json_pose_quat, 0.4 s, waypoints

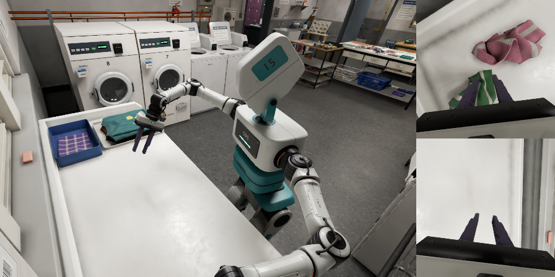R 602 -205 1061, 47 27 -84, 86 6 50, 39. L 528 556 965, 17 11 -98, 0 -99 -11, 42. Base. Camera 627 686 1731, -33 -76 -57, -93 36 6
{"right": {"position": [0.602, -0.205, 1.061], "rotation": [0.090, 0.632, 0.722, 0.267], "gripper": 0.039}, "left": {"position": [0.528, 0.556, 0.965], "rotation": [0.056, -0.995, 0.006, -0.086], "gripper": 0.042}, "base": [0.000, 0.000, 0.000]}

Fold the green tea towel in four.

{"left": {"position": [0.527, 0.555, 0.955], "rotation": [0.045, -0.985, 0.154, -0.064]}}
